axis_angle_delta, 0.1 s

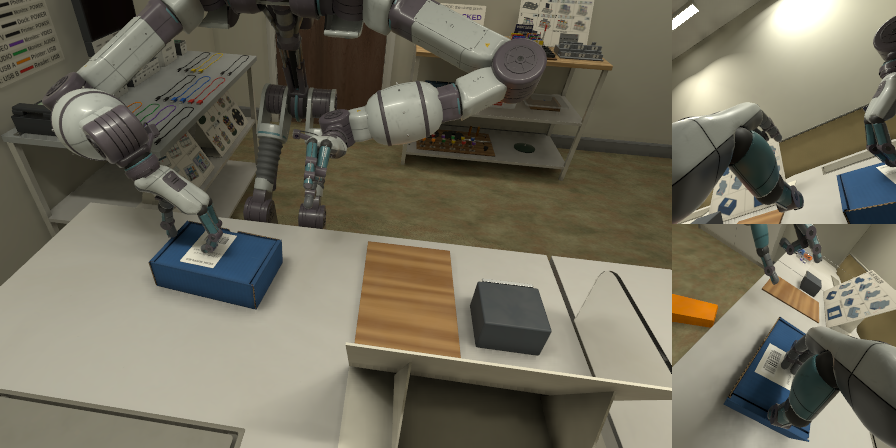R 694 -41 93, -2 -10 -99, 11 99 -10, 67, tips 21 13 153, 30 100 154, 6 101 153. L 609 201 185, 82 -7 -57, -57 -13 -81, 64, tips 21 -1 153, 21 -116 155, 9 -54 93. Base. Camera 1353 363 681, -79 -11 -61, -16 99 3

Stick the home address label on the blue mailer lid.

right position: -0.2 -0.2 0.8; rotation: -0.97 0.26 -0.01 1.8; gripper: 6.9; thumb: 0.0 0.0 0.0; index: 0.0 0.3 0.0; middle: 0.0 0.2 0.1
left position: 0.1 0.0 -0.1; rotation: 0.19 0.67 0.71 0.1; gripper: 6.8; thumb: 0.0 0.3 0.0; index: 0.0 -0.2 0.0; middle: 0.0 0.0 0.0
base: 0.0 0.0 0.0
